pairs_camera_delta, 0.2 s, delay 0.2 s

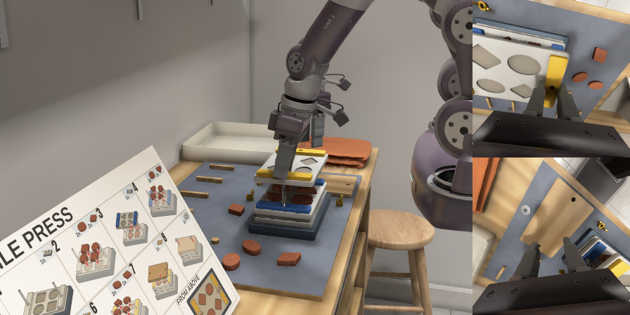R 182 -44 1463, 1 95 30, 48 26 -84, 45. L 94 24 1201, -18 92 36, -30 30 -91, 25. Base. Camera 548, -1 -95 -31

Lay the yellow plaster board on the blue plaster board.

R: position x=+0 y=+0 z=+0 | L: position x=+0 y=+2 z=+2 rotation rx=+0.9 ry=+0.1 rz=-0.3 grip=-25 | base forward=+0 left=+0 turn_left=+0.0
